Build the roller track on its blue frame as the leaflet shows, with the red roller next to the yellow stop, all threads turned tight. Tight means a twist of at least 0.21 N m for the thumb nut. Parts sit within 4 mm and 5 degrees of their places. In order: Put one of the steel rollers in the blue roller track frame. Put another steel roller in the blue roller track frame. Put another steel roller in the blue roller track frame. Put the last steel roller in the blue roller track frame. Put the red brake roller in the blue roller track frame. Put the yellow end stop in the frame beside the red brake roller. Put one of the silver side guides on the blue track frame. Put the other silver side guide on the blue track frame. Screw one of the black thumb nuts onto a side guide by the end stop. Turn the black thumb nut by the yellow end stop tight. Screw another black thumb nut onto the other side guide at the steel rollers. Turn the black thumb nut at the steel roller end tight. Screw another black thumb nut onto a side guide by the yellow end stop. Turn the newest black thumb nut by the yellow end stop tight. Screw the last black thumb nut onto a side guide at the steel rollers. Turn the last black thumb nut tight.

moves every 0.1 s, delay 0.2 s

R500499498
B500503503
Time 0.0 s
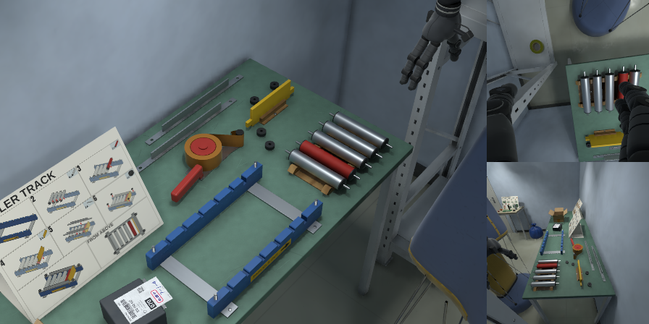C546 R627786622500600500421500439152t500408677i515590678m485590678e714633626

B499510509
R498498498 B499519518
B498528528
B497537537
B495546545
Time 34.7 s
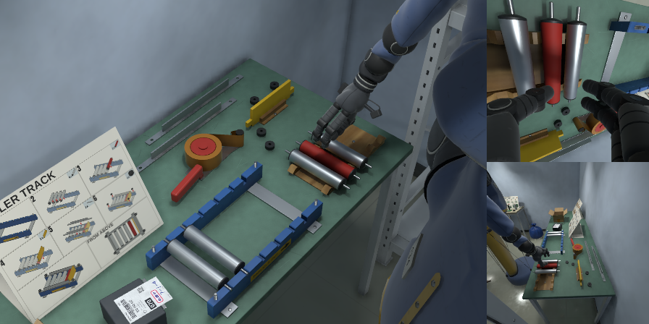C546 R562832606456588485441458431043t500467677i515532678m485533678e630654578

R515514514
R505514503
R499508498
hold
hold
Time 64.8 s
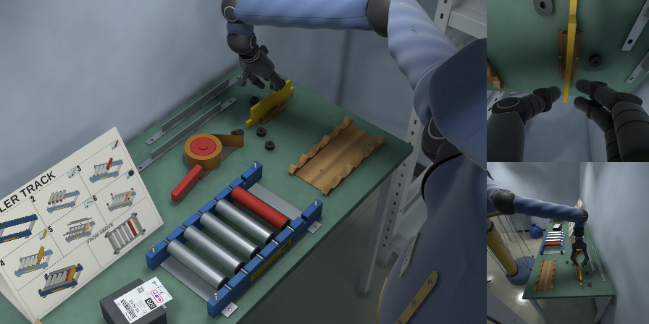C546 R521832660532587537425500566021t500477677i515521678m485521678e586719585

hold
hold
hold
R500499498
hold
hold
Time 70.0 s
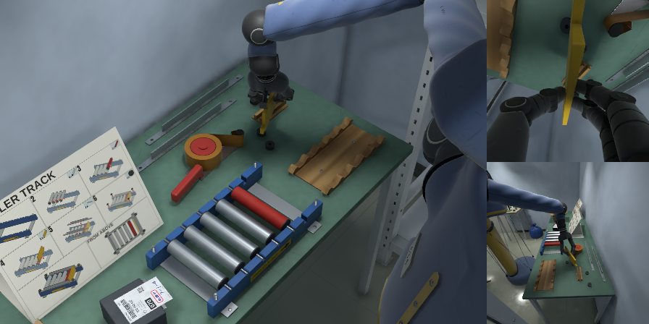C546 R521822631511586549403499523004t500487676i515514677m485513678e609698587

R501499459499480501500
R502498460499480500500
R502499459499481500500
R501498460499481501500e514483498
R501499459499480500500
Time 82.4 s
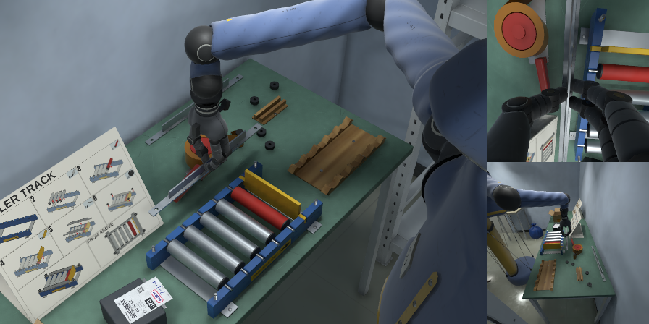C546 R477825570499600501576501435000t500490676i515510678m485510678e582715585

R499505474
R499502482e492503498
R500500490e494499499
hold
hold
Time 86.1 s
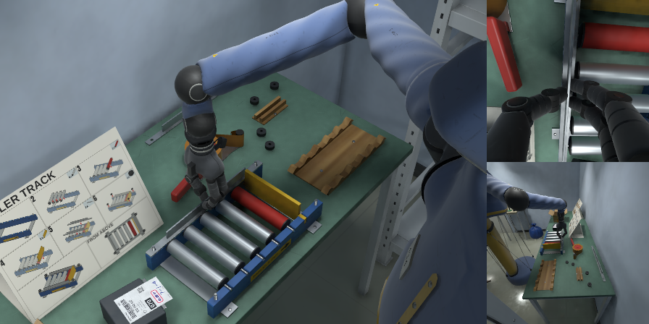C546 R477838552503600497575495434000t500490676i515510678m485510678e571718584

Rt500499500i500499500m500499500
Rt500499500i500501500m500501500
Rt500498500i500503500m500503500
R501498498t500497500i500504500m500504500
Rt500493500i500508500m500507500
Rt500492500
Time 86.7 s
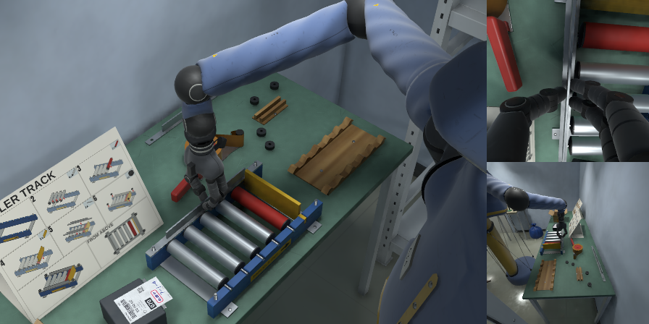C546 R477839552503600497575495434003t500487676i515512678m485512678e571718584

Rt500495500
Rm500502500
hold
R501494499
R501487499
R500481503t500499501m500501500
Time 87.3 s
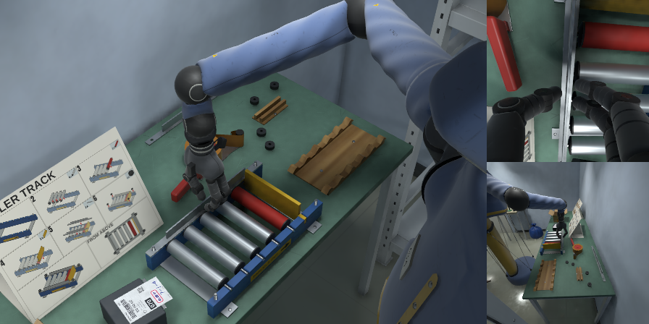C546 R477838551503600497575495434017t500479676i515520678m485519678e571718584

R499479511
R498481523
R497485534501500502500
R496491543503500504500
R496495548505500505500
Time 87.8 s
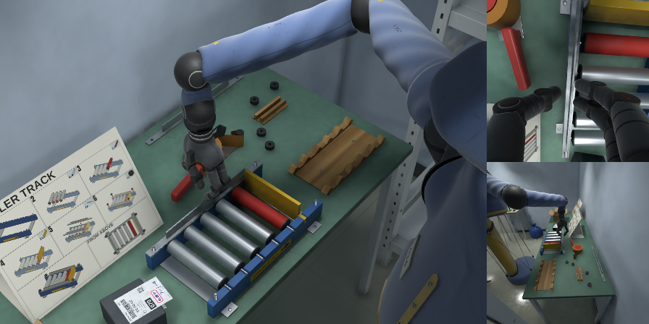C546 R476830557503600497575496434019t500478677i515520678m485520678e574714585

R496497551506500505500
R495497550506500506500
R495498550505500506500e512492502
R496498551506500507500
R496497551506500507500
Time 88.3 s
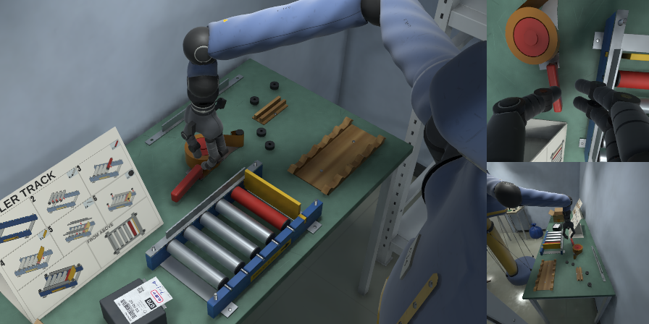C546 R473828582495600504575506434019t500478677i515520678m485520678e581711586

R497498551506500506500
R497498551506500506500
R498499551506500507500
R498501550506500507500
R498505550506500507500
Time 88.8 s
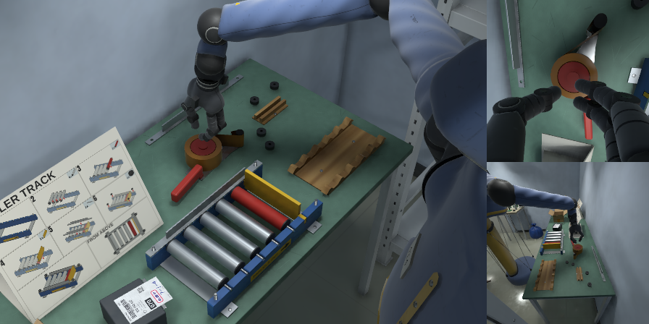C546 R471828611485598513574519435019t500478677i515520678m485520678e586708587

R496509549506500507500
R495512549506500507500
R494515548506500506500
R493517547506500506500e483514497
R493516544506500506500
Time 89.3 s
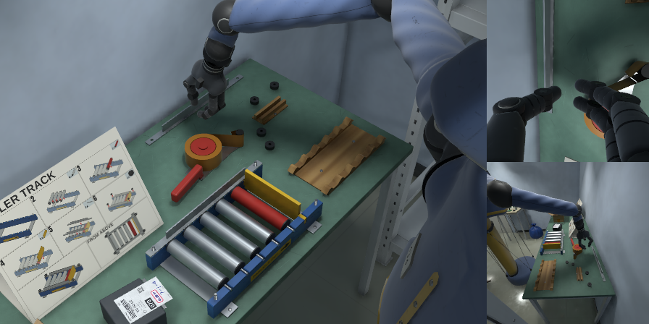C546 R469833638475594521571533438019t500478677i515520678m485520678e587710587

R494514540505500505500
R495512531
R496507523502500502500
R498503512
R500500504
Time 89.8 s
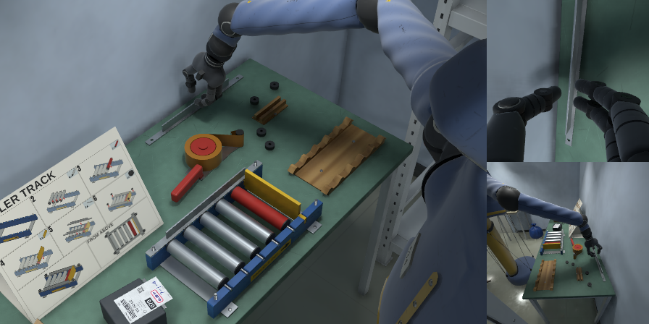C546 R466842661468591527569542440019t500478677i515520678m485520678e579716585

hold
hold
hold
hold
hold
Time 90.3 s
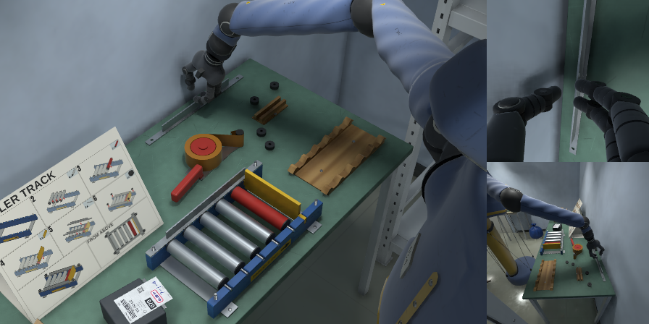C546 R465843665467590528568543441019t500478677i515520678m485520678e576718584

R500498498
hold
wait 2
R501505498
R501512498
R501518498
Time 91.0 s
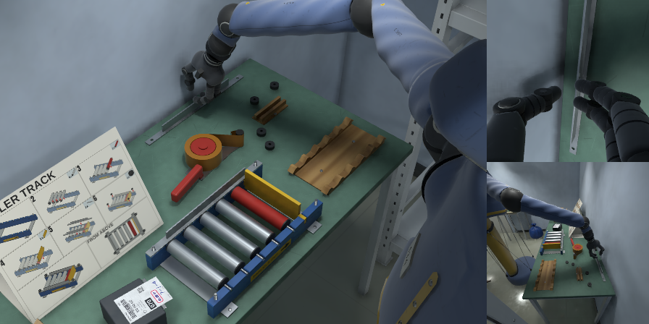C546 R465843665467590528568543441019t500478677i515520678m485520678e576718584

R502519499
R501515499
R501510498
R501504498
R501500499
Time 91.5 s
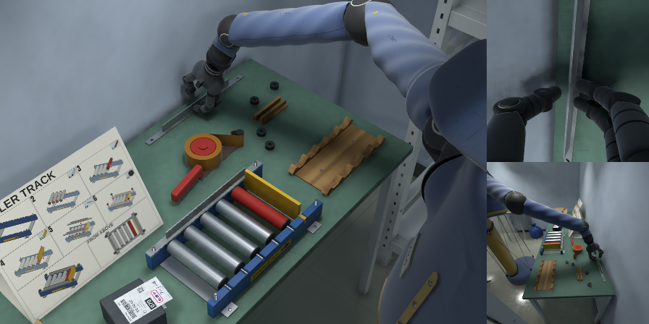C546 R465852665467590528568543441019t500478677i515520678m485520678e573723583

R501498499
hold
Rt500505500i500495500m500496500
Rt500506500i500494500m500495500
Rt500506500i500499500m500495500
Rt500506500m500495500
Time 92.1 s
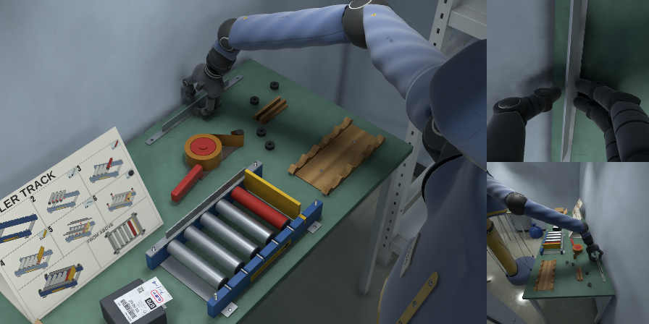C546 R465854665467590528568543441018t500479677i515520679m485519678e572724582

Rt500505498i500495498m500497499
Rt500513494i500488496m500490496
Rt500520489i500481493m500483492
Rt500519490i500483493m500484493
Rt500518491i500483493m500485494
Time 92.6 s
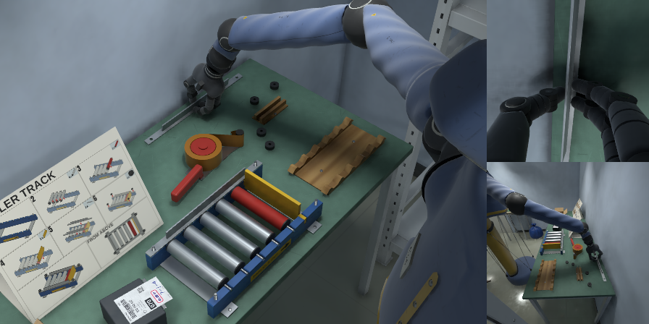C546 R465854665467590528568543441003t500488676i515513677m485514678e572724582

hold
hold
Rm500485493
hold
R501497499
hold
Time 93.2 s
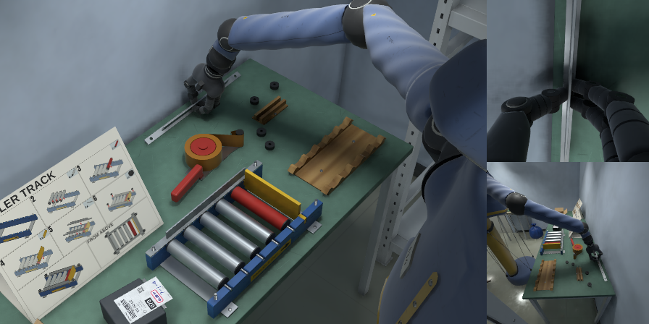C546 R465854665467590528568543441000t500491674i515511677m485512677e572724582

hold
R503494494
R504491489
R506487484
R506484478
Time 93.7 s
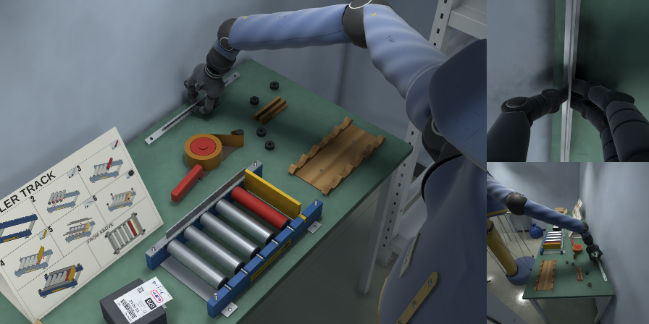C546 R465854664467590528568543441000t500491674i515511677m485512677e573723583

R509479470
R511475462
R514472457
R514470454499500499500t500516492i500483492
R513470454498500498500
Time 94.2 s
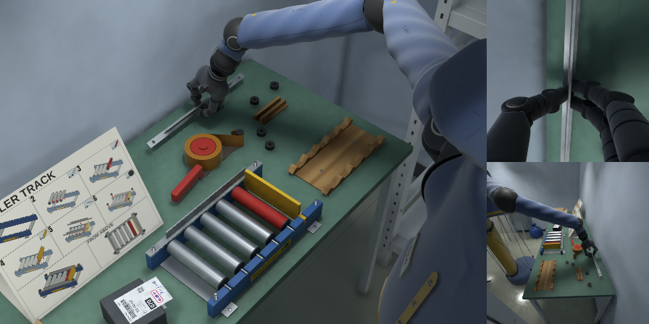C546 R469845651467590529568544441000t500491674i515511677m485512677e586715586

R512470454496500497500
R514472453495500496500
R515473452495500495500
R517477452496500495500
R519482451496500495500
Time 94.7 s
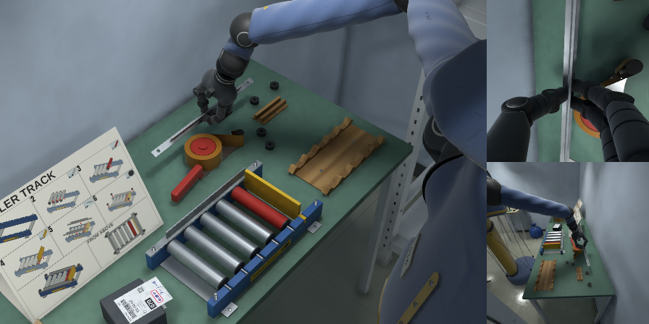C546 R475831627470592526569540439000t500491674i515511677m485512677e599704587

R521488450495500495500
R523492450495499495500
R524495451495499495500
R524497450495500494500
R523499449495500494500
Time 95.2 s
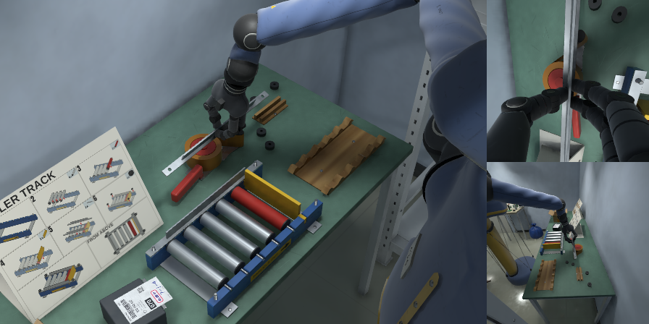C546 R486823602477595520572530437000t500491674i515511677m485512677e606698587

R523499449495500495500
R523499449495500495500i500482491
R523498449495500494500
R522498448496500494500
R521499448496500495500
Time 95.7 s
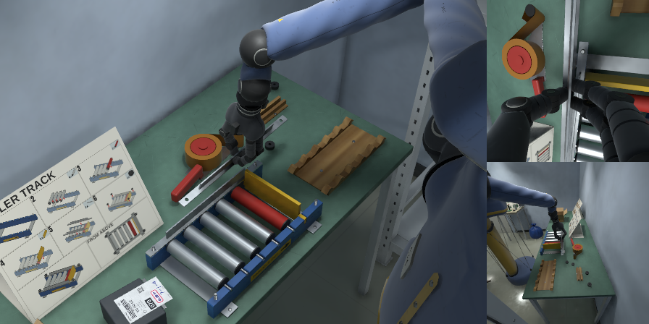C546 R498823575485598513574519436000t500491674i515511677m485512677e608697587

R521499448495500495500
R522499448495500494500
R521499448495500495500e489506500
R521500448496500495500e487505501
R520501449497500496500e484510499
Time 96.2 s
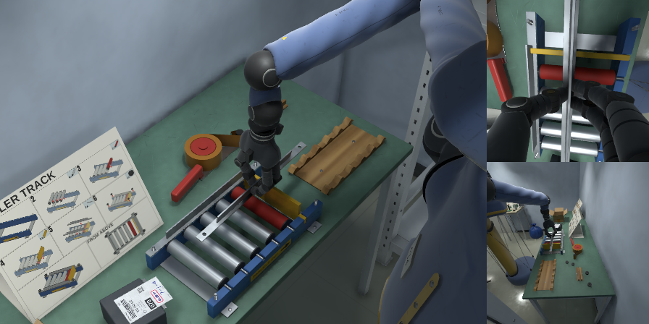C546 R509823548494600505575508434000t500491674i515511677m485512677e605700587

R518504450497500496500
R512508457
R506511466
R502512476
R500509484
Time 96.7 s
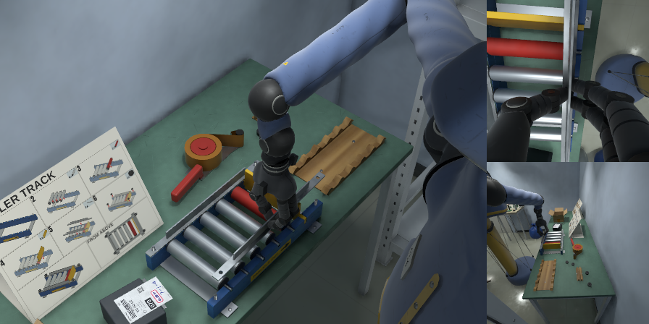C546 R518825523499600501575501434000t500491674i515511677m485512677e596706587

R500504492
hold
hold
hold
hold
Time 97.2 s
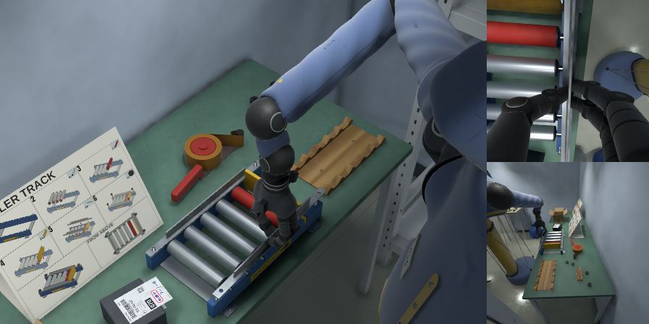C546 R518830516500600500575500434000t500491674i515511677m485512677e591711586

hold
R500499499
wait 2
R501498498
hold
R501499499
R498502500499501498500t500515493i500481491
R495505501497501497500
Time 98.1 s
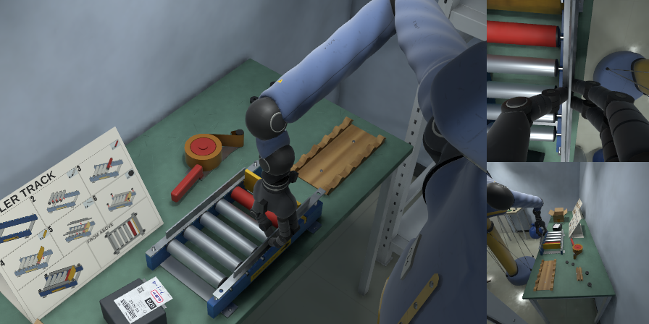C546 R518830516500600500575500434000t500491674i515511677m485512677e591711586

R494507501497502496500
R495507501498502497500
R497503499499501498500
hold
hold
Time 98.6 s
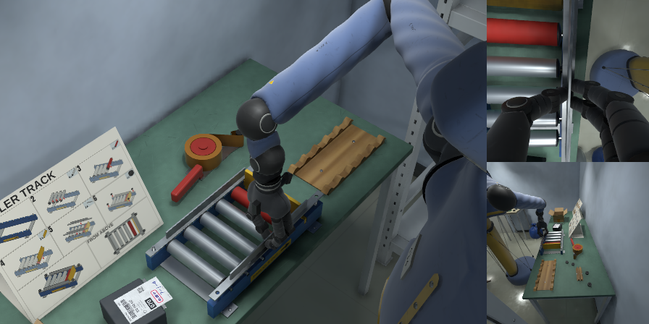C546 R516834517505600496573494432000t500491674i515511677m485512677e588714586

R501498499
hold
R501499499500501500500
R501498500
R501498500500501500500
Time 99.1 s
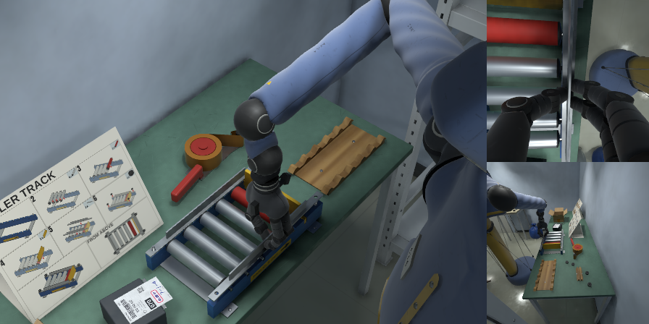C546 R516834517505600496573493432000t500491674i515511677m485512677e587714586

hold
hold
R500499498500501501500
hold
R501500498
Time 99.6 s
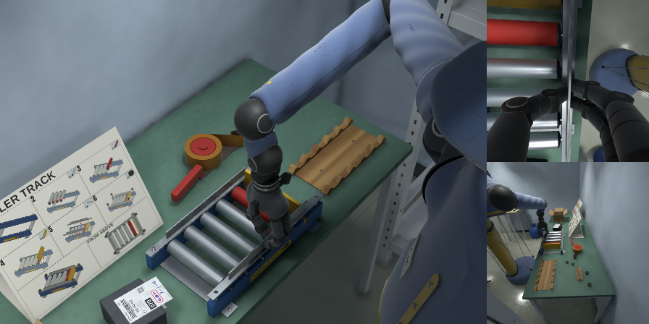C546 R516834517506600495572493431000t500491674i515511677m485512677e588714586

R501502498
R501504498
R501504499
R501505499
R501506499
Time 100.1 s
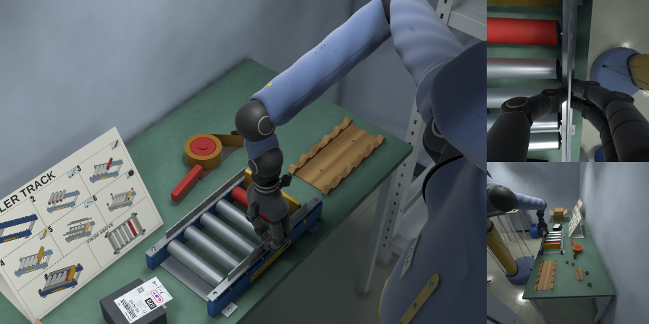C546 R515836517505600495572493431000t500491674i515511677m485512677e588714586

R501506499
R500505499
R500502499
hold
Ri500481490m500485494
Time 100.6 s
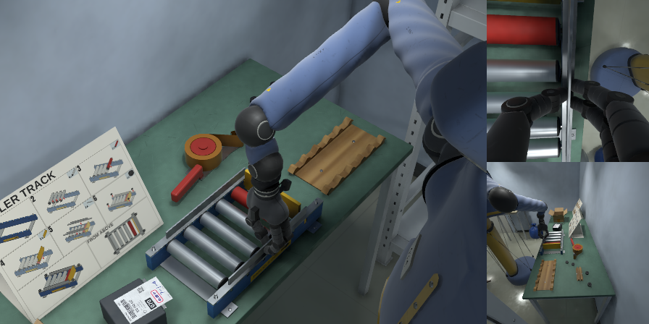C546 R516840517505600495572493431000t500491674i515510677m485512677e587716586

hold
R501500498t500511495i500485493m500489495
Rt500504499i500495498m500496499
Rt500499500i500501500m500501500
Rt500498500i500502500m500502500
Rt500497500i500503500m500503500
R501499499t500496500i500504500m500504500
Rt500493500i500505500m500505500
Rt500494501i500505501
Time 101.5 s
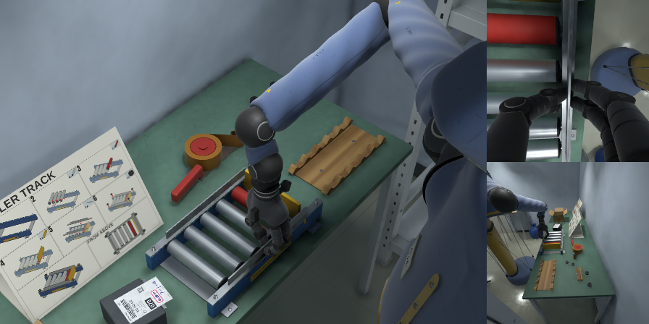C546 R515841517505600495572493431003t500488675i515513677m485514677e587716586

Rt500495501
Rm500501501
R501497499t500498501
R500491499i500501500
R500483500t500495501i500505500m500505500
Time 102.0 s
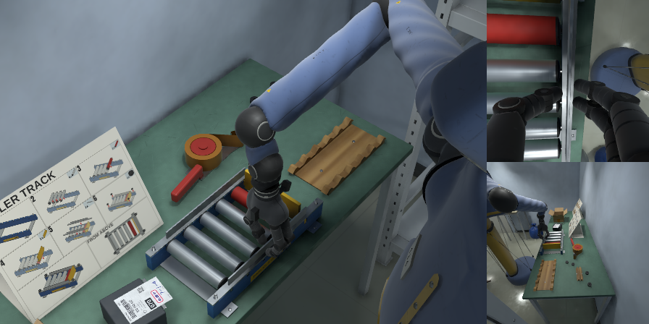C546 R516840517505600495572493431016t500480676i515518678m485519678e588716586

R501478504t500491500i500509500m500509500
R501477512500499500500t500492500
R501480525500495500500
R502485538500491500500
R502491546500488500500i500501500
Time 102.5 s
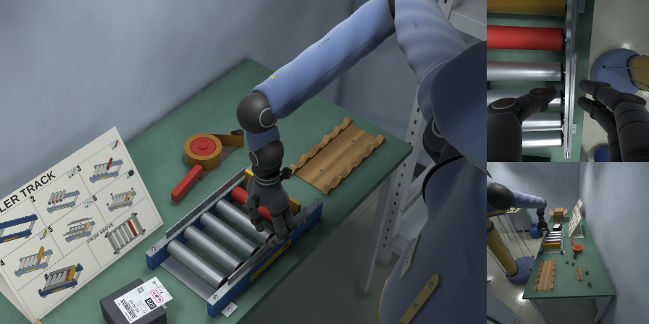C546 R516831521504600495573494432033t500471677i515526678m485527678e591712586

R502495550500485501500
R502497552501484501500
R503498552501484501500
R502499551500483502500
R503499552501483502500
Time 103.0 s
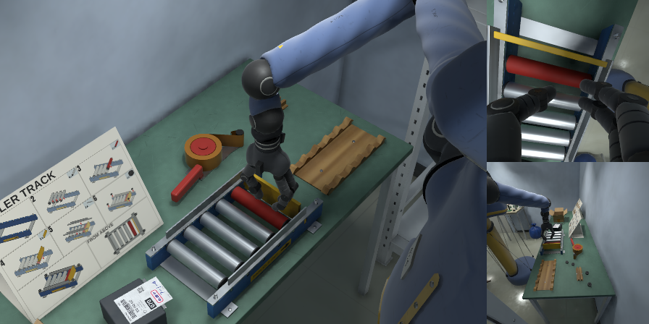C546 R517828547505600497588494452035t500470677i515528678m485528678e603702587

R503498552501483502500
R502497552501484501500
R502498551501484501500
R502499551501483502500
R503498551501483502500
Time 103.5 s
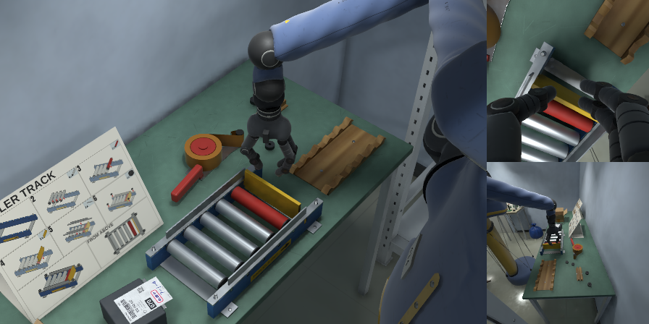C546 R518828575504600498598496481035t500470677i515528678m485528678e611695587

R503498552501483501500
R502499551501484501500
R502502551501484502500
R502508550501483502500
R502515545501484501500
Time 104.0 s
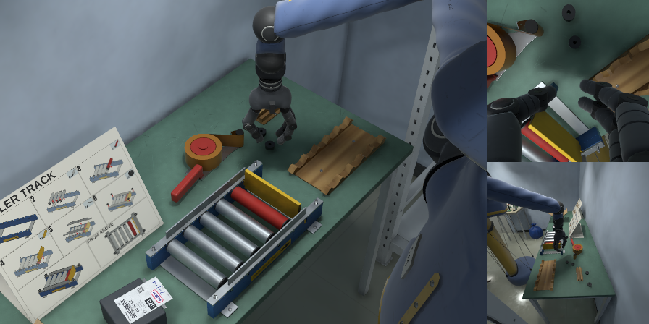C546 R519829603502600499599498512035t500470677i515528678m485528678e613693587

R502525531502487501500
R502531517502491501500
R501528505501495501500e486512501
R501519500
R500508498
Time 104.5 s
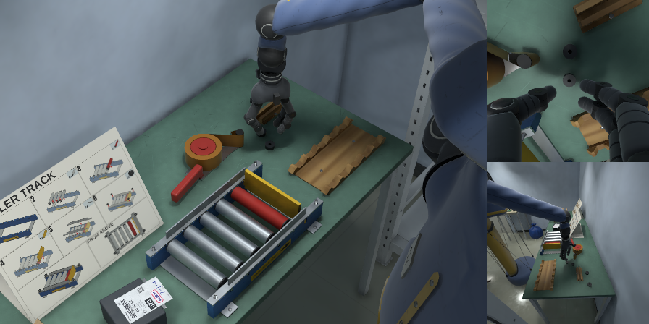C546 R520841621500600499594500535035t500470677i515528678m485528678e608699587

hold
R500498498
hold
hold
hold
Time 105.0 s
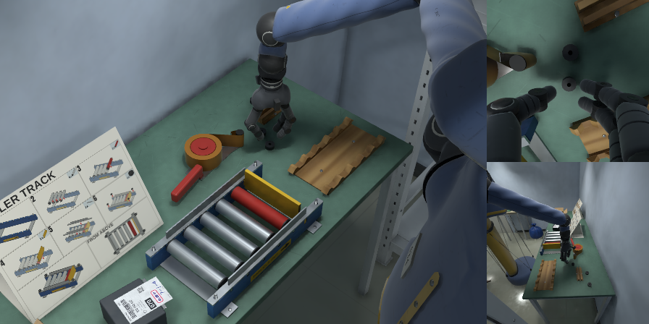C546 R520845621500600500593500536035t500470677i515528678m485528678e606700587

R501505499
R501512498501500500500
R501518498
R501520499
R501517499
R501511498
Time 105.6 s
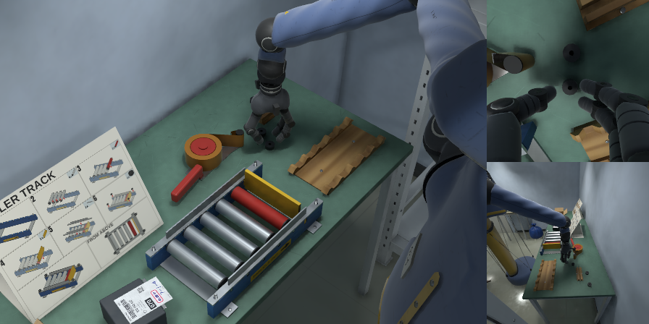C546 R519850621500600500593500536035t500470677i515528678m485528678e604702587

R502505498
hold
hold
R500498499t500504500i500496500m500495500
Rt500512500i500488500m500487500
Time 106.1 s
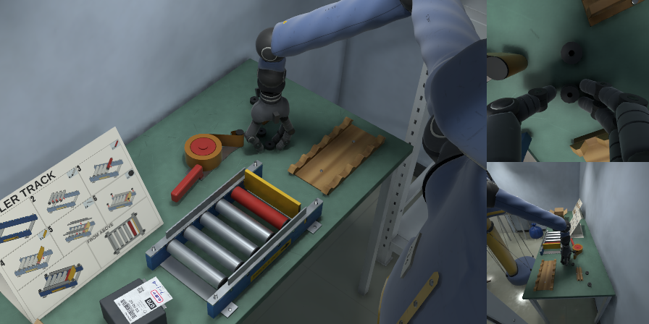C546 R520856621500600500593500536035t500470677i515528678m485528678e602705587

Rt500512500m500488500
Rt500504499i500497499m500496499
Rt500507497i500495498m500494497
Rt500513494i500491496m500490495
Rt500514494i500490496
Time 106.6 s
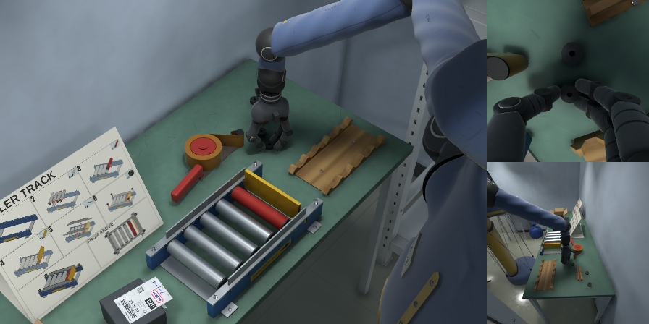C546 R519856621500600501593500536020t500478678i515521679m485520679e602705587

Rt500515494i500489496m500489496
Rt500514495
hold
hold
R501491499
R501483499
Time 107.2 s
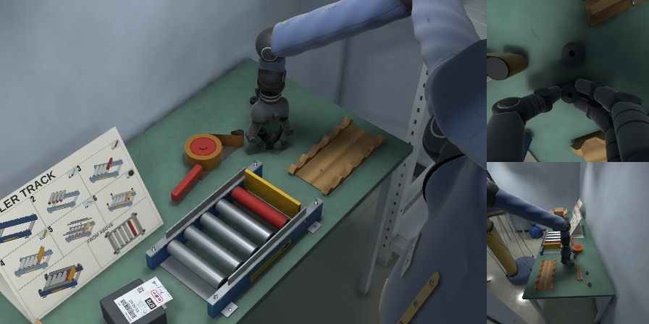C546 R519856621500600501593500536018t500479676i515520678m485520678e602705587

R501472499
R502464497
R505457489500499500500
R510455479500497500500
R515464466500492500500
